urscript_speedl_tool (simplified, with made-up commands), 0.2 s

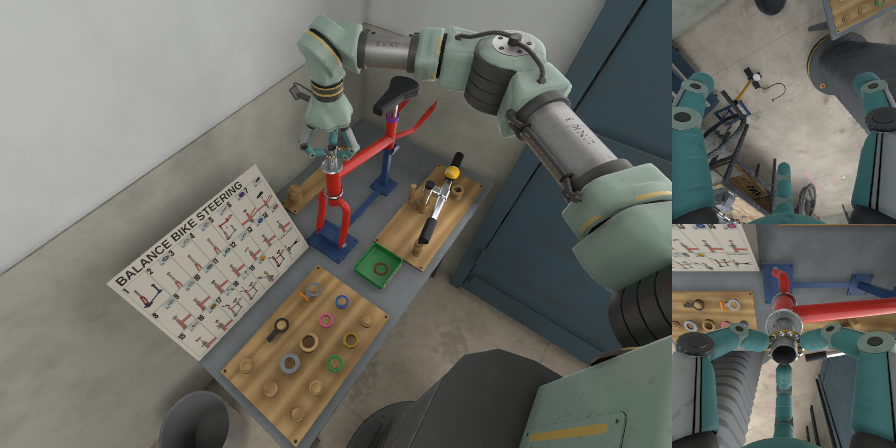R -27 540 565, 0 100 0, 93 0 37, 35, tips 0 -25 133, 23 13 133, -22 13 133. L -306 303 -157, 0 100 0, 57 0 82, 142, tips 0 82 147, 71 -41 147, -71 -41 147. Base. Camera 897, -3 82 57, 100 3 0

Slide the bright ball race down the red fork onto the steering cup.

right: speedl(in_tool([0.000, 0.000, 0.025, 0.00, 0.00, 0.00]), a=5)
right: rq_move(219)
right: set_thumb([0.000, 0.000, 0.000])
right: set_index([0.000, 0.000, 0.000])
right: set_middle([0.000, 0.000, 0.000])
left: speedl(in_tool([0.000, 0.000, 0.000, 0.00, 0.00, 0.00]), a=5)
left: rq_move(0)
left: set_thumb([0.000, 0.000, 0.000])
left: set_index([0.000, 0.000, 0.000])
left: set_middle([0.000, 0.000, 0.000])
set_base([0.000, 0.000, 0.00])
